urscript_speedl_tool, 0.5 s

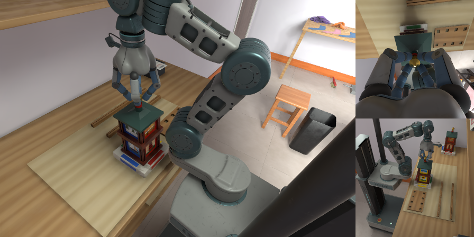R -94 352 464, 0 100 0, 99 0 11, 25, tips 0 -22 157, 22 0 157, 0 23 157, -22 0 158. Base. Camera 655, 5 68 73, 100 -8 0

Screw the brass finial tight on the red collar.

speedl(in_tool([0.000, 0.001, -0.001, 0.00, 0.01, -1.54]), a=5)
rq_move(202)
set_thumb([0.000, -0.007, 0.000])
set_index([0.005, 0.000, 0.000])
set_middle([0.000, 0.005, 0.000])
set_ring([-0.007, 0.000, 0.000])
set_base([0.000, 0.000, 0.000])
